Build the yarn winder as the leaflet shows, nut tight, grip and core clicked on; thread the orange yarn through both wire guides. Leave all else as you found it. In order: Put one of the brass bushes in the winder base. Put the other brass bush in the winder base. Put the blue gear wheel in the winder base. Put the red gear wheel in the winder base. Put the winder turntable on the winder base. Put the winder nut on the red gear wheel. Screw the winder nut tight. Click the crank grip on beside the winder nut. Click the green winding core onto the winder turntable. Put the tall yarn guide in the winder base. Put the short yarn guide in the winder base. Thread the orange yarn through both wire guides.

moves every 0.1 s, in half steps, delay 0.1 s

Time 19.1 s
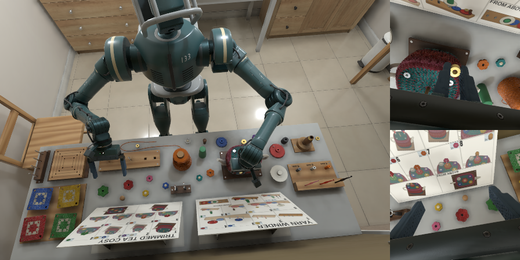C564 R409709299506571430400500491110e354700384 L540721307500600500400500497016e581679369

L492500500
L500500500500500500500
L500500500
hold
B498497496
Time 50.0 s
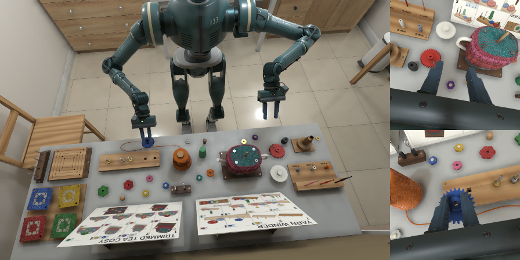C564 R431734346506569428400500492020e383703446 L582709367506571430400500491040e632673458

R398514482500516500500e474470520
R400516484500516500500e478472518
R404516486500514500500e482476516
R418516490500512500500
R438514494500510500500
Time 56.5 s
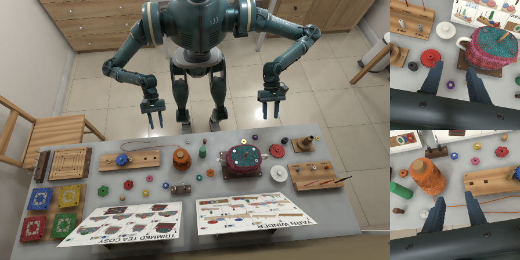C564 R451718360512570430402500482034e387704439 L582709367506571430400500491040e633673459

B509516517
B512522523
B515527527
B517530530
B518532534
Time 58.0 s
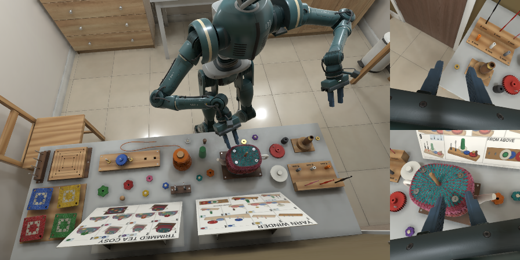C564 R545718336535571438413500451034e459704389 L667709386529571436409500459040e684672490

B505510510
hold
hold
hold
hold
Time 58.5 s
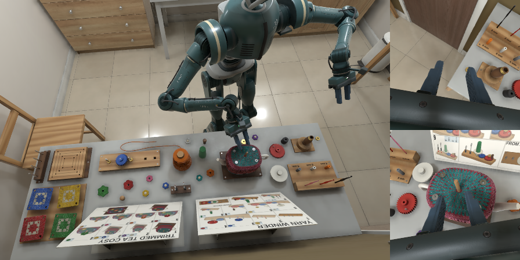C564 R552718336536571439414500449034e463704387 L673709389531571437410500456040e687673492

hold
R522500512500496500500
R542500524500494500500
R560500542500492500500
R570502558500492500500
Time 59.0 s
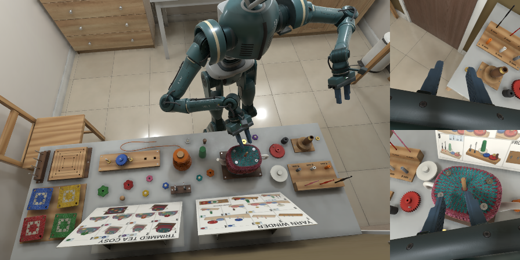C564 R558718340538570440416500446034e470707385 L673709389531571437410500456040e687673492

R576506566500490500500e574544494
R578514562500488500500e574542500
R580532546500486500500e566534504
R580550526500486500500e558528508
R578564508502488500500e550524510
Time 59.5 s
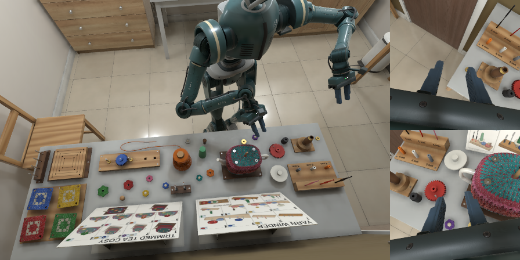C564 R579723355544571445422500437034e488718385 L673709389531571437410500456040e687673492

R574568498500490500500
R568570488500490500500
R562570482500490500500
R550560482500492498500
R538546486500494498500
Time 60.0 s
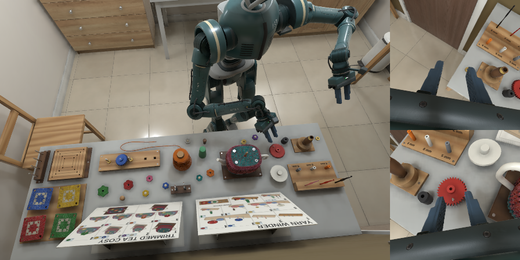C564 R598742353549571449428499430034e499721387 L673709389531571437410500456040e687673492

R520526492
hold
hold
hold
hold
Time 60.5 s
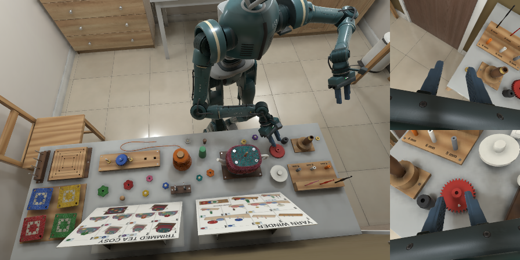C564 R602746352550570450430500429034e501722387 L673709389531571437410500456040e687673492

R512514486
R524528472502500500500
R526536472
R522538480
R512536488e516506510
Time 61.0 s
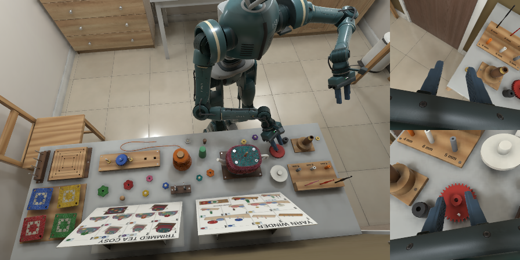C564 R607753347550571451430500429034e506722386 L673709389531571437410500456040e687673492

R506532494e508508512
R500520498
hold
hold
R500500500500500500466
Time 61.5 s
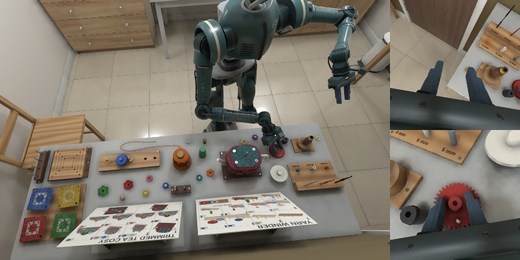C564 R608758346550571451430500429034e506723388 L673709389531571437410500456040e687673492

hold
hold
hold
R500496500
R500476500
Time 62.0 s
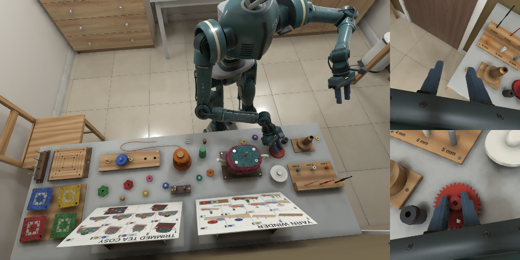C564 R608758346550571451430500429021e507723388 L673709389531571437410500456040e687673492

R500452500
R500442500
R500446500
R500466500
hold
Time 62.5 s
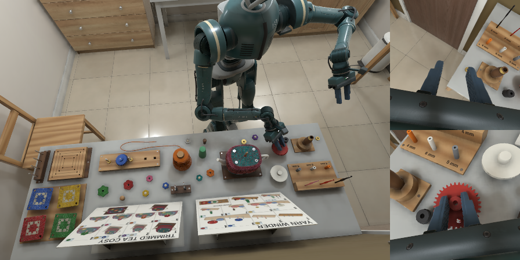C564 R608746346550571451430500429021e507720384 L673709389531571437410500456040e687673492

hold
hold
R488476500
R476450500
R464426498e478484484
R454414498e474480480
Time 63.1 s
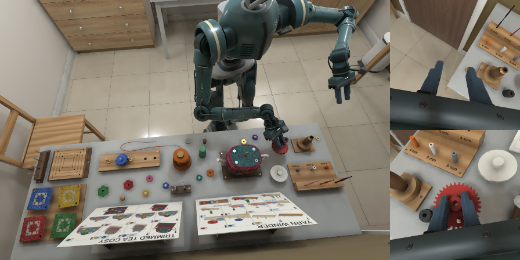C564 R604738346550571451430500429021e503718382 L673709389531571437410500456040e687672492

R446408498e470474474
R442410494e466470474
R432416490e458468478
R422424486500502500500
R412440482500512500500
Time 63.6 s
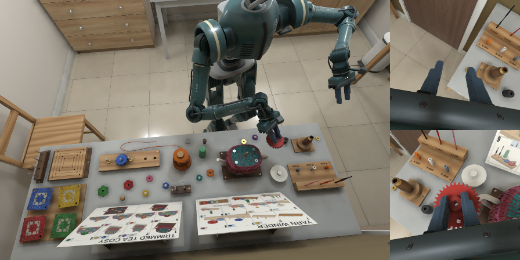C564 R588715344550571450430500429021e492710376 L673709389531571437410500456040e687673492

R404452476500522500500
R398470472500526502500e434478510
R394484468500528502500e428482520
R392494466500526500500e418476528
R392498466500526500500e414470534
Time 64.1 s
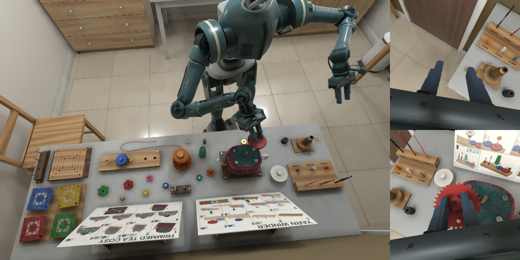C564 R561705336539571441417500445021e472703379 L673709389531571437410500456040e687673492

R392498468500526500500e416464538
R392500468500524500500e418458544
R392500468500524500500e422452546
R392500466500526500500e428444546
R392498468500526500500e438446548
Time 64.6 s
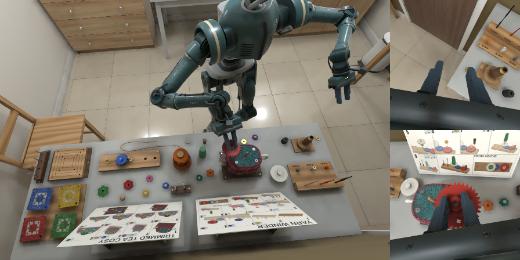C564 R531706327524571434406500466021e450691391 L673709389531571437410500456040e687673492

R394498470498524502500e452462550
R394500472498524502500e468494552
R392504476500526500500e484522554
R388510482500528500500e494538556
R386516490500528500500e500542558
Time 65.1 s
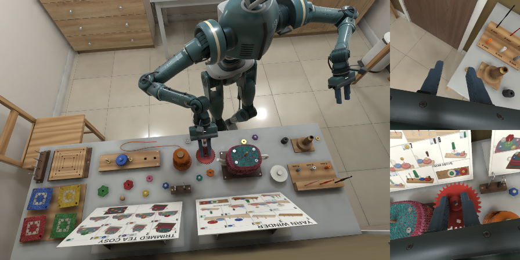C564 R502706319508571430401500488021e442690406 L673709389531571437410500456040e687672492

R386520498500526500500e504542558
R388524504500526502500e504538558
R390528512500526502500e506534558
R392530518500526500500e510532556
R394532520500526500500
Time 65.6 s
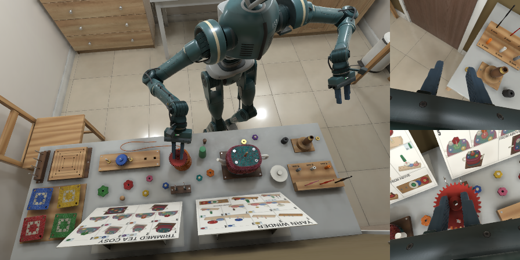C564 R471712320491571430401500513021e444700422 L673709389531571437410500456040e687673492

R396534522500524500500
R398536524500524500500
R396534526500524500500
R396532526500524500500
R396534524500526500500
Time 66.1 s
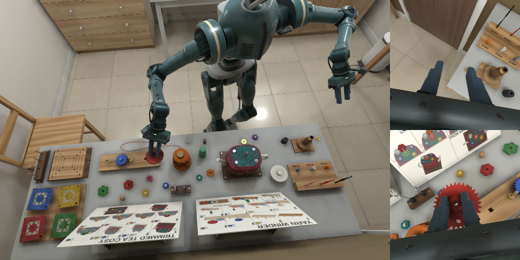C564 R442721326476571434406500535021e446704434 L673709389531571437410500456040e687673492

R396534524500526500500e510512518
R398534526500524500500e510510512
R398534526500524500500e506506508
R396532526500526502500e502504502
R398532526500526502500e500502494
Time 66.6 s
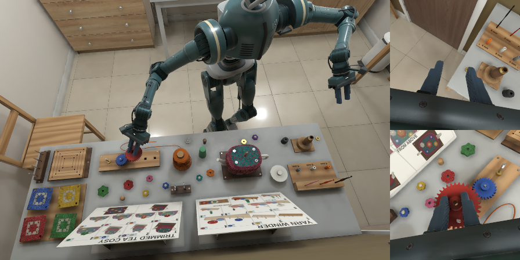C564 R414731333461571442417500556021e447706437 L673709389531571437410500456040e687673492

R402530524500524500500e500500490
R418526520500520500500
R438520516500514500500
R466508508500508500500
R490500502
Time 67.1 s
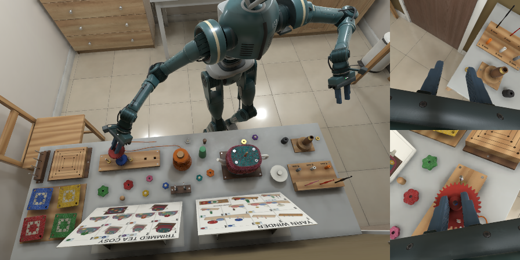C564 R391738339451571450429500570021e447706434 L673709389531571437410500456040e687672492

hold
hold
R484500486500496502500
R468500474500494502500
R460500466500492500500e474464466
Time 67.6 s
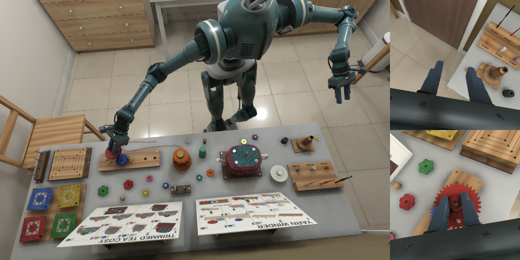C564 R388738336451571449427500569021e445704431 L673709389531571437410500456040e687672492

R458502464500492500500e468448468
R464506472500494502500e474452472
R476510482e486472476
R488508490
R496502496
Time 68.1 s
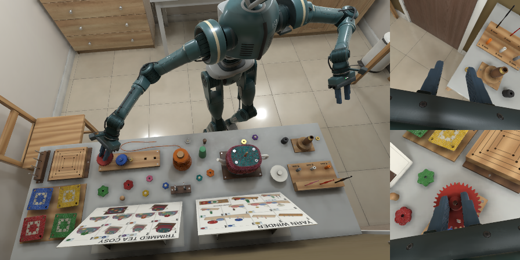C564 R379740329453571447424499565021e440694424 L673709389531571437410500456040e687673492

R500500500
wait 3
R500502500498498500500
R500504500498498498500e496492504
R500506502e492486502
R502506500e494488500
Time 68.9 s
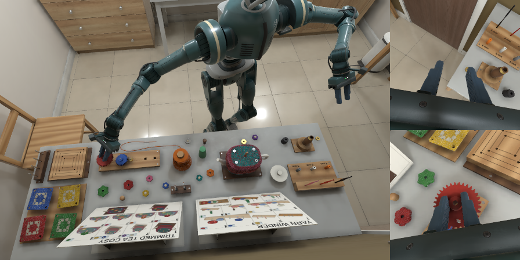C564 R379741329454571446424500565021e439693424 L673709389531571437410500456040e687673492

R500508500500500498500e498494500
R498510500498500498500
R498512502496500496500
R498510502496500496500
R498508502498500496500
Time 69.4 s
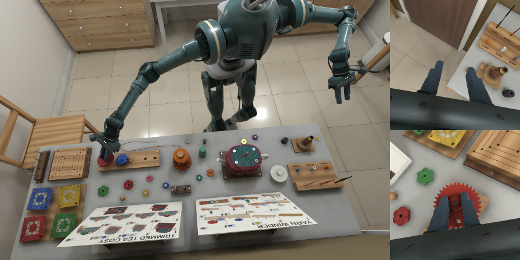C564 R379744329456571445424503565021e439693424 L673709389531571437410500456040e687673492

R500508502
R502506500
R502504500504500500500
R502502500508498500500
R502504500510498502500
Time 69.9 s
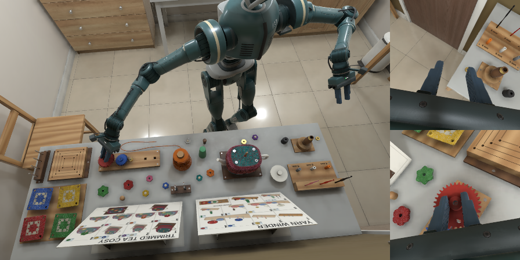C564 R379745329457572445424504565021e439693423 L673709389531571437410500456040e687673492

R500504500510500506500
R500504502504500508500
R500504502498500510500
R500504502494500506500
R500506500492500502500
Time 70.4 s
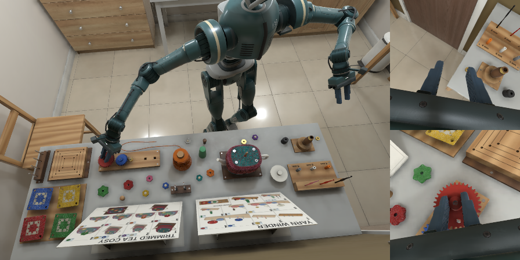C564 R380745329452570447423496564021e439693424 L673709389531571437410500456040e687673492

R500502500492500498500
R500500500494500494500
R500504500500500494500
R500508500506500496500
R500510500
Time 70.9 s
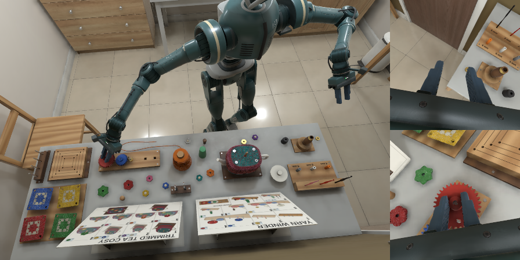C564 R380747329455570445424501564021e439693423 L673709389531571437410500456040e687673492

R500510500
R500510500
R500510500
R500512500
R500512500
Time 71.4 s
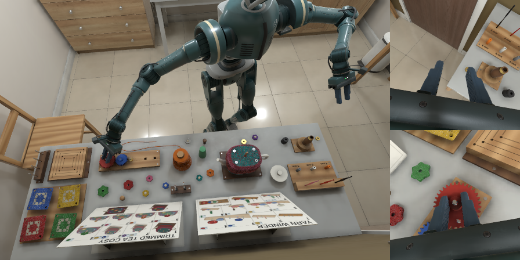C564 R379750329455571446423500564021e440694422 L673709389531571437410500456040e687673492

R500510500
R500508500
hold
hold
hold
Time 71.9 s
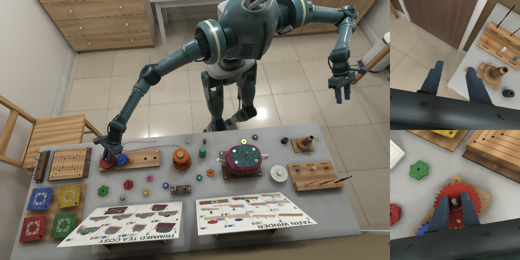C564 R379751329455571446423500564021e440695422 L673709389531571437410500456040e687673492

R500502500500498500513e496490504
R502500500
hold
R500500500
R500498502
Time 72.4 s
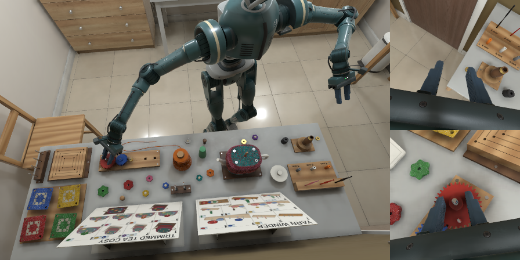C564 R380751329455571445423500564034e440693422 L673709389531571437410500456040e687673492

R510480506
R524460508500500500503
R548452506
R572456498500498500500
R590464490500496500500
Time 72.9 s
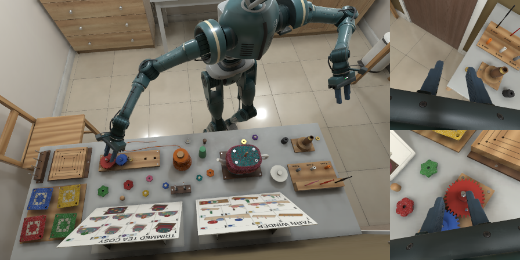C564 R390742330456571445423500563037e439692430 L673709389531571437410500456040e687673492

R600470484
R602472482500496500500e508516506
R604474480
R606474480498496500500
R604474480
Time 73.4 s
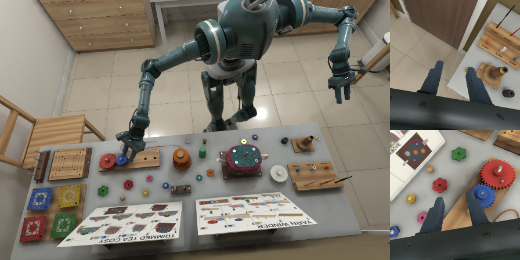C564 R418734326457570443421500561037e440696431 L673709389531571437410500456040e687673492

R606472480500496500500
R606472480500496500500
R602474482500496500500
R602474482500496500500
R604474480500496500500e504490442
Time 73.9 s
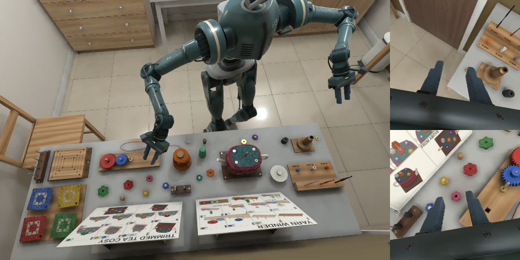C564 R447726321459570441419500558037e440694421 L673709389531571437410500456040e687673492

R606474480500496500500e506486434
R606474482500496500500e508478426
R604478484500496500500e512472422
R602482486e524484422
R600484488500496500500e538510430
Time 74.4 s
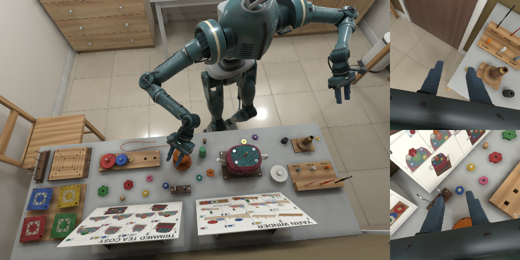C564 R476720316460569440417500556037e444689401 L673709389531571437410500456040e687673492

R602488488e556536436
R608492488500496498500e574552438
R610494488500496498500e584554442
R610496490500494500500
R610496492
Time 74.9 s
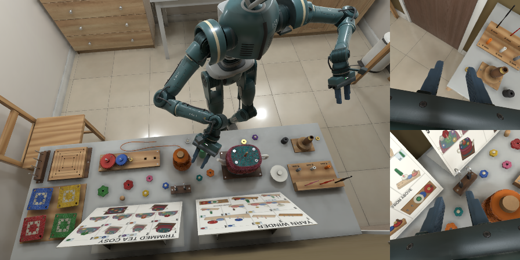C564 R505718313462569439415500552037e464701385 L673709389531571437410500456040e687672492

R610498494500496500500
R612500494500496500500
R610500494500496500500
R608500494498496500500
R608500494498496500500
